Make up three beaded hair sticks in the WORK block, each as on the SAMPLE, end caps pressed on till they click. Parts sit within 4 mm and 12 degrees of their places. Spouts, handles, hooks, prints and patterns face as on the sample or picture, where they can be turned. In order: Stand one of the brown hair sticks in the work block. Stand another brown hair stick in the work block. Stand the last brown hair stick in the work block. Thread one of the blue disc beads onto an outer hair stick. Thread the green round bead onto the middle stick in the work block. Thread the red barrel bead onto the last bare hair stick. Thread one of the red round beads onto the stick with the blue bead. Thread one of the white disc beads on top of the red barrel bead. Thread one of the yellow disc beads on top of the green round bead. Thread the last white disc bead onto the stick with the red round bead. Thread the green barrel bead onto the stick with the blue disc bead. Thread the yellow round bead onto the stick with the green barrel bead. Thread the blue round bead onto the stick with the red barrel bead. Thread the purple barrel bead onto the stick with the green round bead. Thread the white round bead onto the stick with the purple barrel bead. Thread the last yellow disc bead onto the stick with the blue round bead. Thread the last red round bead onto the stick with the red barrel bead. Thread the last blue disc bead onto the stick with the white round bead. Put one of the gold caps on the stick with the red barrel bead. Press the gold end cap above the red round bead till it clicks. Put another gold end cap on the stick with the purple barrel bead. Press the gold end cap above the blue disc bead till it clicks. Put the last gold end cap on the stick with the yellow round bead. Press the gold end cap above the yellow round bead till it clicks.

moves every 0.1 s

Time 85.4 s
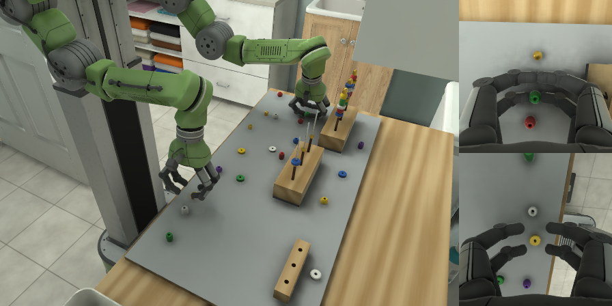C540 R473651392493598482406500535027t518478630i518522631m482522630r482479630e407589436 L563659492514596526589500454000t518509626i518495625m482486629r482514629e485604509

Lm500499503
Lm500500501r500500501
hold
L499499501
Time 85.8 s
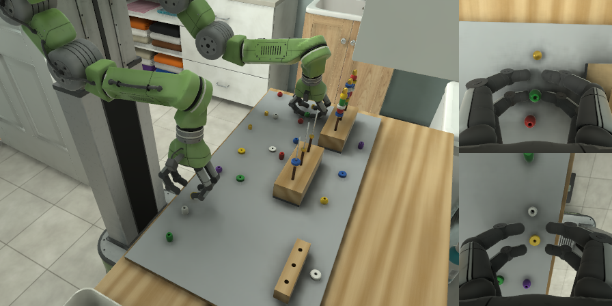C540 R473651392493598482406500535027t518478630i518522631m482522630r482479630e407589436 L563659492514596526589500454013t518515630i518486630m482484631r482516631e485603509

L499492501
L499483499r500499499
L497473491m500501499
L495466482m500502499r500498499
